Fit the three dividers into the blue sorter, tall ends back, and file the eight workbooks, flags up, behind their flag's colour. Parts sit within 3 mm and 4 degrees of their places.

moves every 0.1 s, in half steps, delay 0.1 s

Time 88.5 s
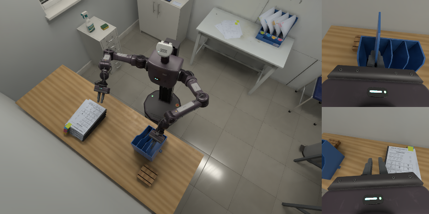C563 R388794405480556420403500525018e391786526 L491821320455559432417500555004e589769401

L503566503
L503556503
L503538503
L503522503
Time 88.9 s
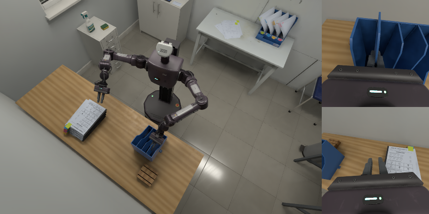C563 R388794404480556420403500525018e391787526 L491835320455558432417500555004e589775399

L503514503
hold
L503504503
hold
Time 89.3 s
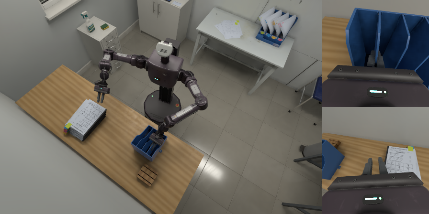C563 R388794405480556420403500525018e391786526 L491838320455559433417500555004e589777399

hold
L504498501
hold
hold
L501498502
L501498502500500500514
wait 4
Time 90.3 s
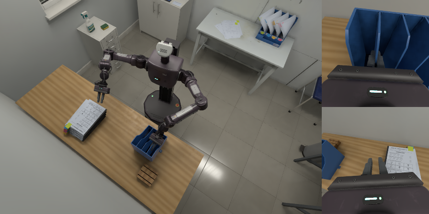C563 R388794405480556420403500525018e391786526 L491838320455559432417500555009e589777399

hold
L507494506
L514486518
L524472535
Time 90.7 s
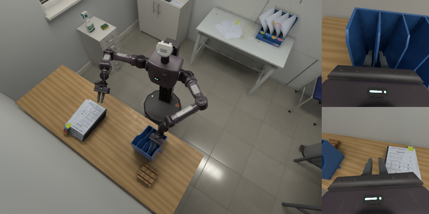C563 R388794405480556420403500525018e391786526 L491838321455559433417500555018e589777399

L534456552
L541440558
L538426553
L527416540e531470525
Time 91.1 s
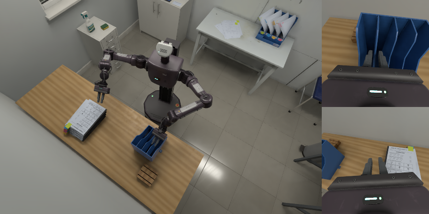C563 R388794405480556420403500525018e391786526 L498829330455558432417500555018e599774403

L517420523e514468518
L510430511
L505450505
L503468505
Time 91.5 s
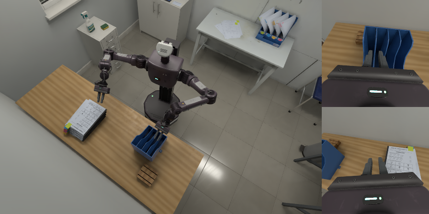C563 R388794405480556420403500525018e391787526 L502812336455558432417500555018e604768408

L503484503
hold
hold
hold
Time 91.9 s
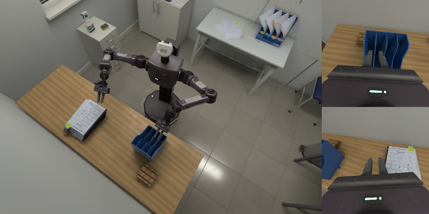C563 R388794405480556420403500525018e391787526 L502808337455559433417500555018e604766408

B494500498
B480500494
B465500488
B453499484
B446499483
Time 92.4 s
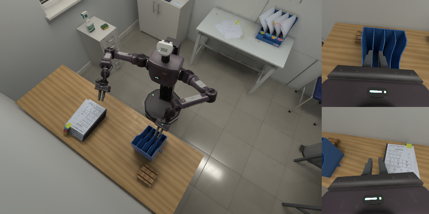C563 R389795413478557420404500526018e395787536 L501809343454559434418500557018e606766414

B444499483
B449500484
B459500486
B473500491
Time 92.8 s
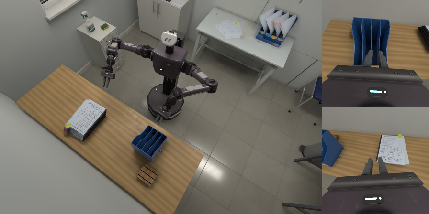C563 R393794445474556421405500531018e405787565 L502807369451558436421500561018e609766432

B489500496
hold
hold
hold
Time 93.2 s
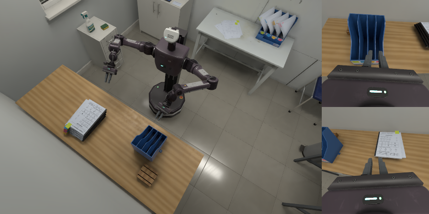C563 R395794453473556422406500533018e409786573 L502808375449559437422500562018e610766437

hold
hold
hold
hold
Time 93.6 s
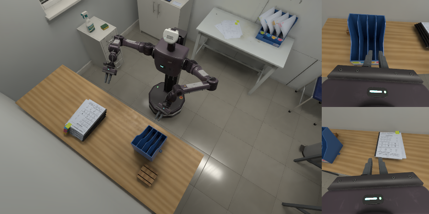C563 R395794452473556422406500533018e409787573 L502808375449558437422500562018e611766437

hold
hold
R493488486497496497518 L499482498504510501504
R482478466493492494500 L494462490508520500500
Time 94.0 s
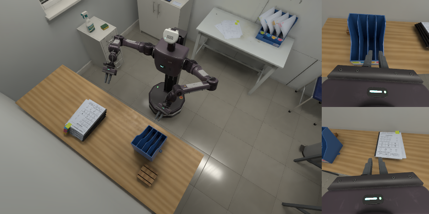C563 R395794452473556422406500533018e409787573 L502808374449559437422500562018e610766437

R468472440490488489500 L487444478514530502500
R456468422485484486500 L480432474519538505500
R447468410482484481500 L476424473527540509500
R440472404482484475500 L475420475534538513500
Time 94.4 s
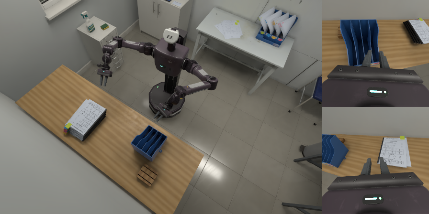C563 R388789440484552416403510524032e407785564 L499798370437563455437492577022e608765437

R437482401479488468500 L477424484541532519500
R437500401479494463500e509490395 L479430494546522522500e407472492
R445528411475504452500 L484436506548510523500e420478498
R453552426473516443500 L489440520548498523500e453496496
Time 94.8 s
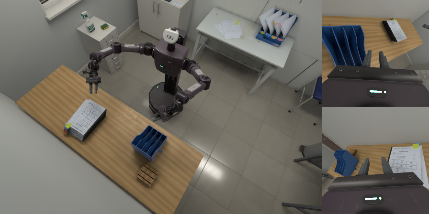C563 R375786421502542409406532513036e407783543 L494783366424563487457465583022e592759435

R474582456474526442500 L493454535546486522500
R498594483475532444500 L496464547540478523500
R514594508476536448500 L502468556531472523500
R528588520479536453500 L506466564523466523500
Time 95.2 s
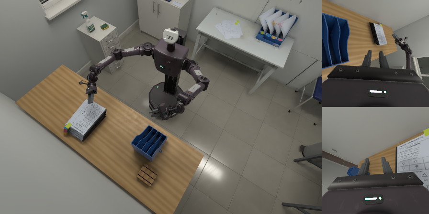C563 R367803406501521402433573515036e408799539 L490772372413549503463429560022e593762433

R534586527480534458500 L509468570517462521500
R538588535479534461500 L512468580513460522500
R544592538477536463500 L513470586507460520500e565542521
R549590544476538465500 L513472584502462517500e546522520
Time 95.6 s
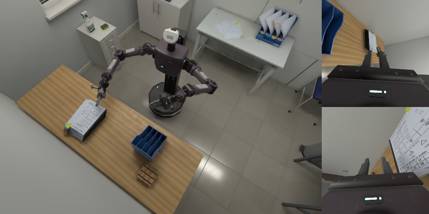C563 R374822412480509403465592516036e410815553 L492764387408535483461416538022e613776435

R551586544477536467500 L512478573499468512500e527504515
R545574541480530472500 L511484552498476508500e513500507
R537558534485524479500 L508490531499486504500e503496503
R525540523489518487500 L502496515499494502500
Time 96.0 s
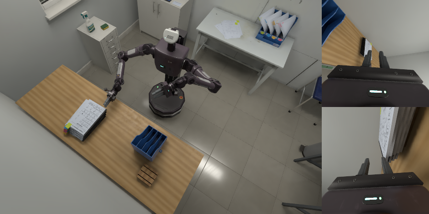C563 R384841421456501410492600505036e415827559 L495759402412526461462412529022e621779439

R517524515494512492500 L500498506
R511510507
hold
R501496502498500499500
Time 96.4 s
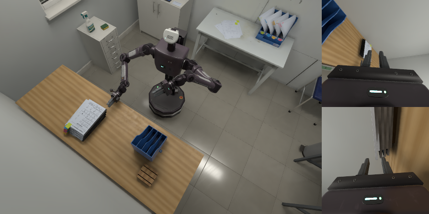C563 R388847425448500415500600501036e418832559 L495759404413525458462412528022e621778439

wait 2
R502498501
hold
R497498495
R487496478
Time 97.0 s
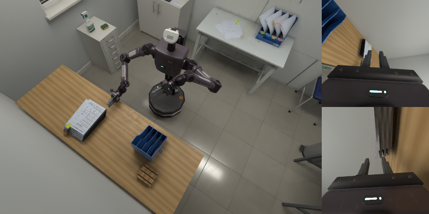C563 R388847425448500415500600500036e418832559 L495759404413525458462412528022e621778439

R480494464
R479496461
R482498466
R487498480
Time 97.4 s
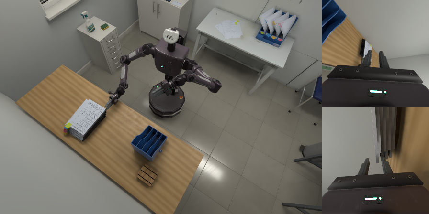C563 R385847419448500415500600500036e419834553 L495759404413525458462412528022e621778439

R494494492e498494485
R499482498
R501476504
R507482514
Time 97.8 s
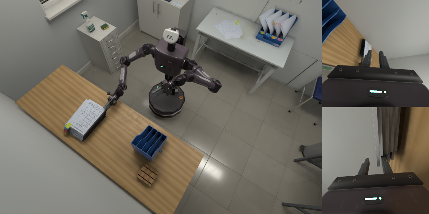C563 R382845415448500415500600500036e419833550 L495759404413525458462412528022e621778439

R513488522
R516494525499500502500
R516496525
R516496525
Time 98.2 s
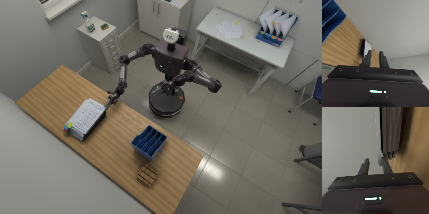C563 R384843418448500415500600500036e418832554 L495759404413525458462412528022e621778439

R516496525
R514498524
R513504522
R507514514
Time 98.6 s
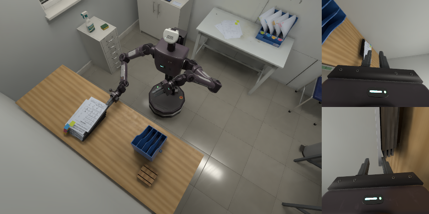C563 R387844423448500415500600500036e417831558 L495759404413525458462412528022e621778439

R497518503
R479512494
R461504492
R453498490
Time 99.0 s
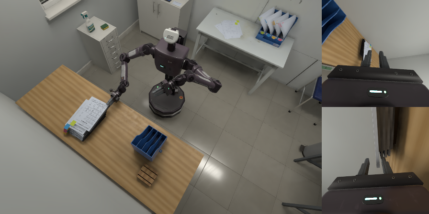C563 R386847424448500415500600500036e418831559 L495759404413525458462412528022e621778439

R459498491
R474498495
R488498499
L503498503
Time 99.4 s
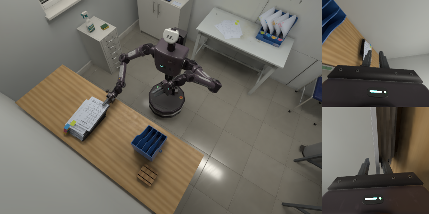C563 R377847422448500415500600500036e417831556 L495759404413525458462412528022e621778439

hold
hold
R501498502500500500464
hold
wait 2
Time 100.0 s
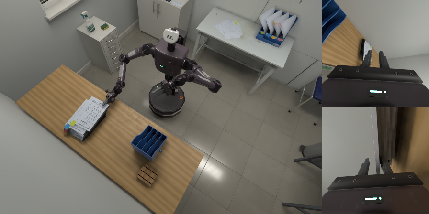C563 R377847422448500415500600500036e417831556 L495759404413525458462412528022e621778439

hold
hold
hold
hold
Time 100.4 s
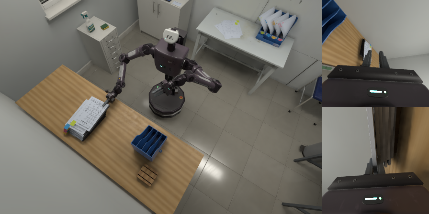C563 R377848422448501415500600501009e417831556 L495759404413525458462412528022e621778439

hold
R502478501
R502458501
R501434502496498507500
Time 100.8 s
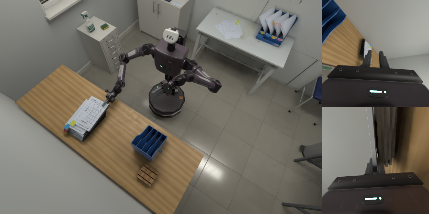C563 R377845422448502415501600502009e417830557 L495759404413525458462412528022e621778439

R503420503494496515500
R509416498493492533500
R519424492494486554500
R527436492493484566500
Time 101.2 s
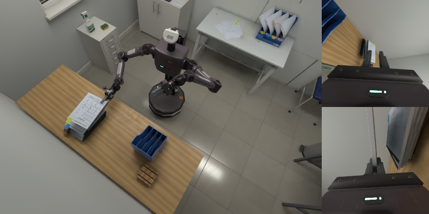C563 R378829422453492412484599499009e414825559 L495759404413525458462412528022e621778439

R533436492490486570500
R540438490490490572500
R545438487490494572500
R551440486488496571500
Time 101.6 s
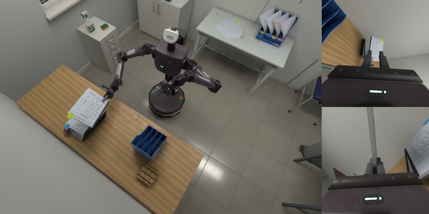C563 R385817419474467409437577491009e413824557 L495759404413525458462412528022e621778439

R555442487483498572500
R557446486481502572500
R560448483481506572500
R565450482479510573500
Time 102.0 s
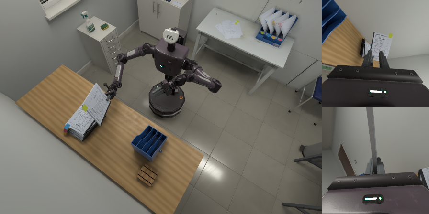C563 R395807416495451413409537484009e413823550 L495759404413525458462412528022e621778439

R564454484477512573500
R564458484475512572500
R564460484473512572500
R562464483472514569500
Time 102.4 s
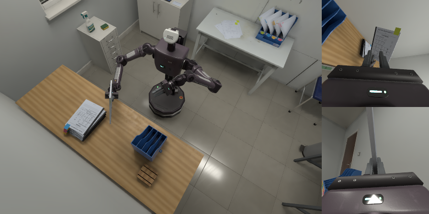C563 R411796411524442422404472491009e413821541 L495759404413525458462412528022e621778439

R558468484470514569500
R553472487468512566500
R546476489467510562500
R539482492469506554500
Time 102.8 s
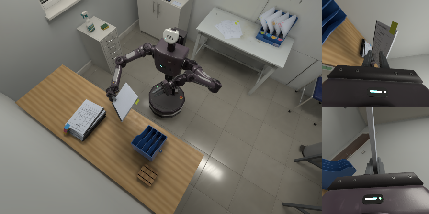C563 R423791408549446432433426510009e413815531 L495759404413525458462412528022e621778439

R531486493472504542500
R519490497478504529500
R513492499483502516500
R508492502
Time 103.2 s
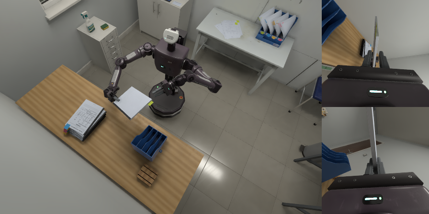C563 R428789406563453439459412525009e415811523 L495759404413525458462412528022e621778439

R503492503497500497500
hold
R503496503
hold
hold
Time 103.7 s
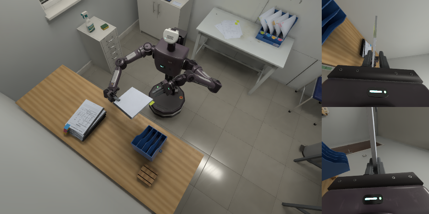C563 R429789406565453440462412528009e416811522 L495759404413525458462412528022e621778439

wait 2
R501494504
R503492505
R503492505
hold
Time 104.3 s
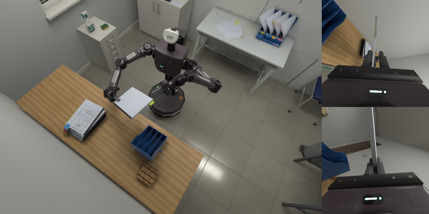C563 R429789406565453440462412528009e415811522 L495759404413525458462412528022e621778439

hold
L482508491500500500505
L462516478
L451518473
L450514477
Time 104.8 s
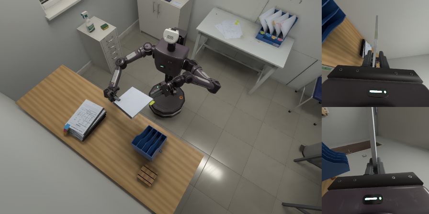C563 R429789406565453440462412528009e415810522 L491761401413525458462412528022e618778437

L455510482500500500500
L462510486
L475506492
L486502496
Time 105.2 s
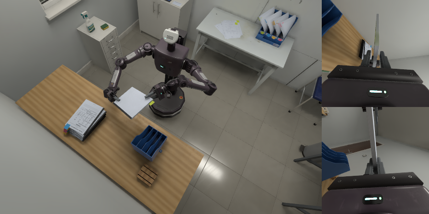C563 R429789406565453440462412528009e415810522 L481764396413526459461412527027e609778433

L494500498
hold
hold
L503498503
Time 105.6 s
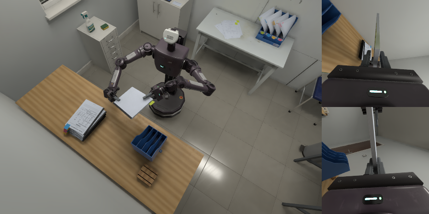C563 R429789406565453440462412528009e415810522 L479765395413525459461412528027e607778432

L503498503500500500473
hold
hold
hold
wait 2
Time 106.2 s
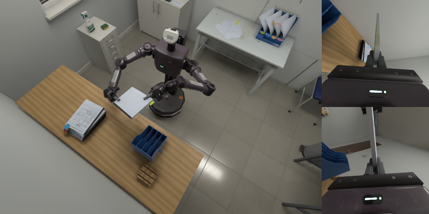C563 R429789406565453440462412528009e415810522 L479765395413525459462412528009e607778432

hold
hold
R501496504500500500527
hold
hold
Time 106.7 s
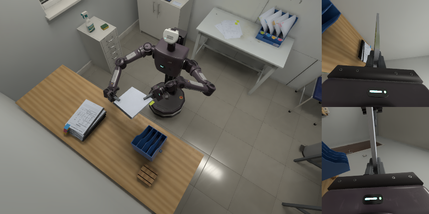C563 R429789406565454440462411527009e415810522 L479765396412525459462411527009e608778432

hold
hold
hold
hold
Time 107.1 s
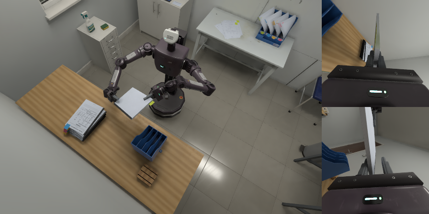C563 R429788406565453440462412528036e415810523 L479765395413527459460413527009e607778432

hold
R496504509
R482514522
R461528539 L507488496496500501500
R442540555 L519476482489498495500
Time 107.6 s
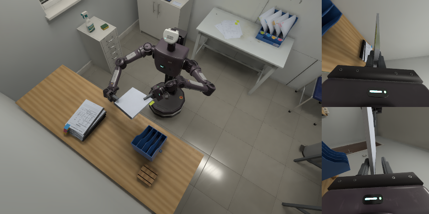C563 R428789407565453440462412528036e415811524 L479765395413527459460413527009e607778432

R423548557505508497500 L534458463481494485500
R404550543515524491500 L546442444473490476500
R391550532522538487500 L551426431468490473500
R382552523526542488500 L554422419465490468500
